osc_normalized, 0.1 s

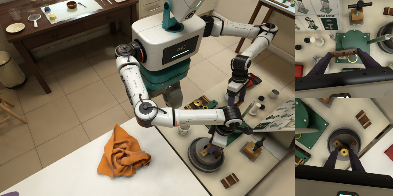R 530 -75 112, 0 0 -100, 57 -82 0, 40. L 435 190 130, 30 6 -95, 20 -98 0, 99. Base. Camera 665 -513 923, -51 33 -79, 53 85 1

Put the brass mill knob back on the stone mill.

[0.003, -0.002, -0.001, -0.002, 0.001, 0.334, 0.37, 0.000, 0.000, 0.000, 0.000, 0.000, 0.000, -0.39, 0.000, 0.000, 0.000]
